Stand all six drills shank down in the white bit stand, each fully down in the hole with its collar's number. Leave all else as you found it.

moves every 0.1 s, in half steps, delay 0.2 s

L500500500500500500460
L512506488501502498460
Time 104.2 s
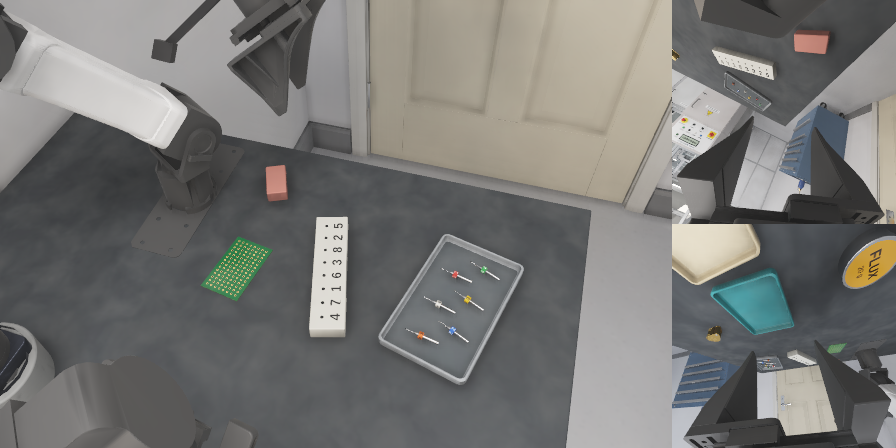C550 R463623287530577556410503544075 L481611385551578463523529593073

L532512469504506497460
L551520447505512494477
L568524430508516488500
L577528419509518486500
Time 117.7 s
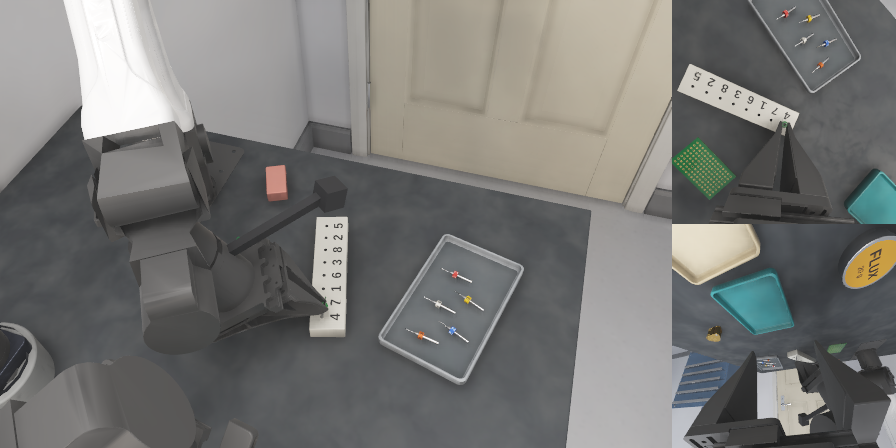C550 R463623287530577556410503544075 L489637334541590511518504402007

L496512505510504474500
L494514504510504474500
L495516502
L495518502505500494500
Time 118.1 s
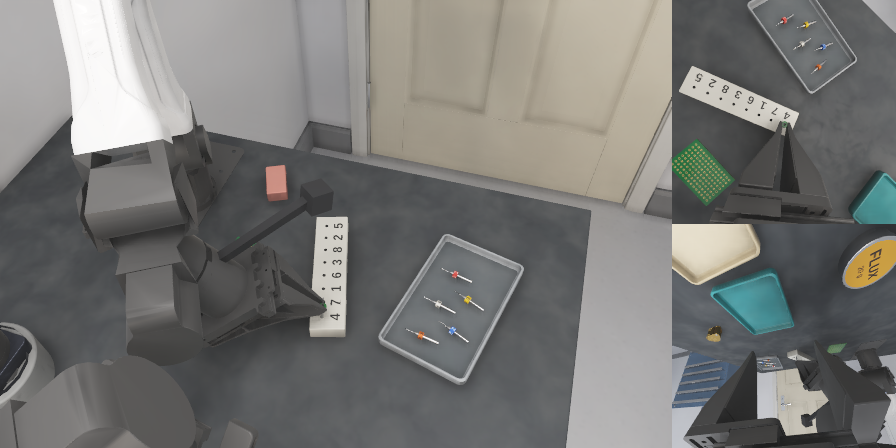C550 R463623287530577556410503544075 L489638334552585513516505401007

L496516500503500499500
L497514501
L497510501
hold
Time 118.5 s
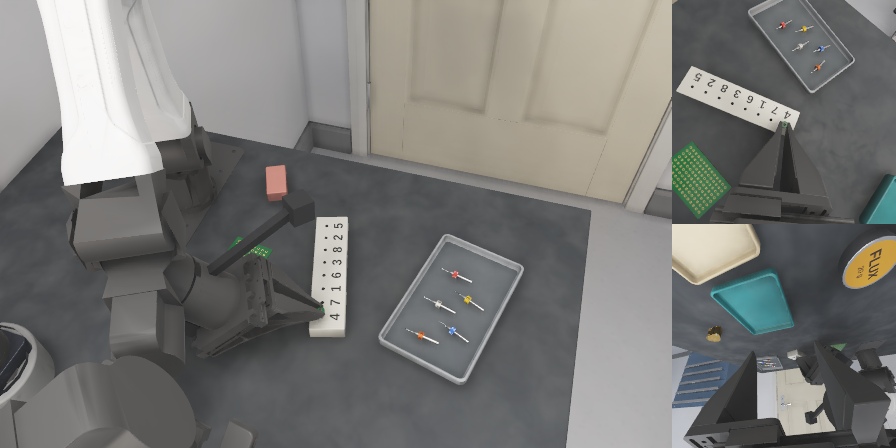C550 R463623287530577556410503544075 L488640334556581515516507402007

hold
L497508501500500500510
L497508501500500500507
hold
hold
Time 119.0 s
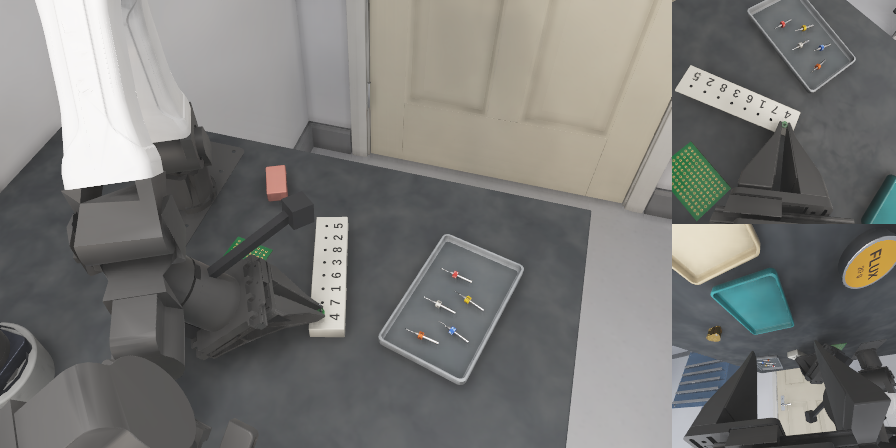C550 R463623287530577556410503544075 L488640334557581515516507401016

L493492501
L483470499
L482458496499498502500
L488464492
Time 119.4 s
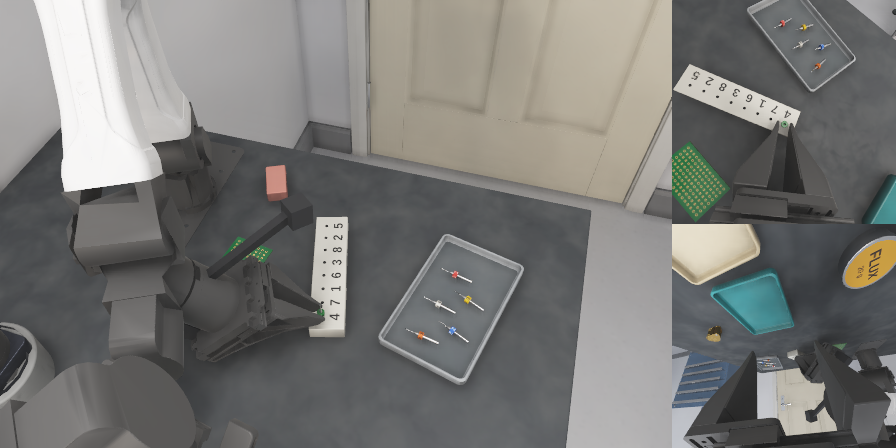C550 R463623287530577556410503544075 L488640334557581515516507402014

L495480496
L498492499497498501500
hold
hold
